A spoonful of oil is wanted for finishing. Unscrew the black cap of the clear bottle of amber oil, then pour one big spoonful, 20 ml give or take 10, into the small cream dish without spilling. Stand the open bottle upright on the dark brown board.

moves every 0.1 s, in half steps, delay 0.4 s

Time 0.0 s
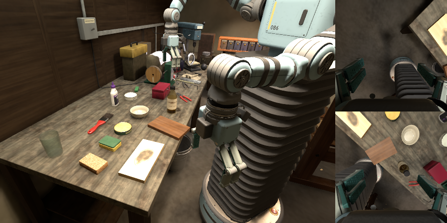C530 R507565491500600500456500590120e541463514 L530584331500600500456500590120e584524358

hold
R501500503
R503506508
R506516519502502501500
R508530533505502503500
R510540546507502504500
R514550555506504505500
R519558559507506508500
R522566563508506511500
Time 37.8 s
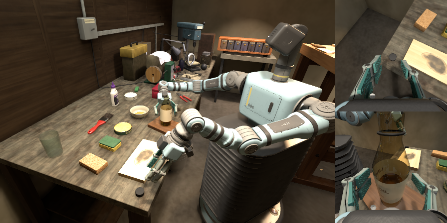C530 R504630473510534407401500489100e558612535 L492623361446584491483500599050e575602378

R494478560
R496484543
R500492522
hold
hold
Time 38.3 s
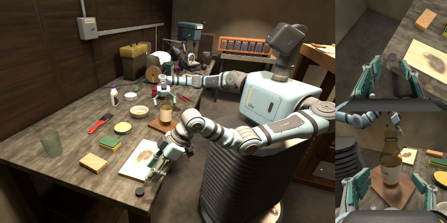C530 R502624490510534407401500490100e557605538 L492623361446584491483500599050e575602379

hold
hold
hold
hold
hold
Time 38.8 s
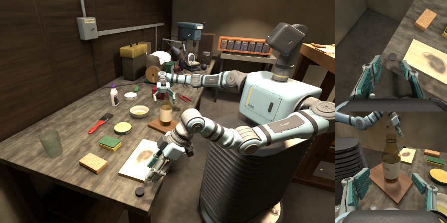C530 R502622496510534407401500489100e555604537 L492623361446584491483500599050e575602378

hold
hold
hold
hold
hold
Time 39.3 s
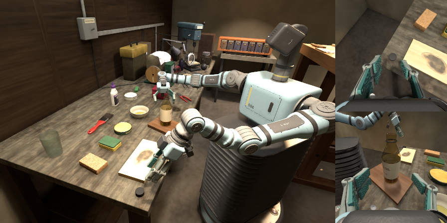C530 R502622496510534407401500489100e555604537 L492623361446584491483500599050e575602379

hold
hold
hold
hold
hold
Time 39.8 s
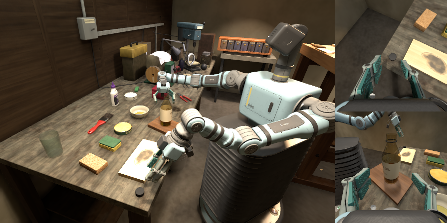C530 R502622496510534407401500489100e555604537 L492623361446584491483500599050e575602379

hold
hold
hold
hold
hold
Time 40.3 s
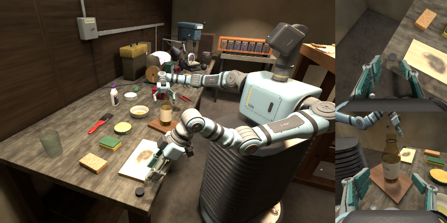C530 R502622496510534407401500489100e555604537 L492623361446584491483500599050e575602379

done
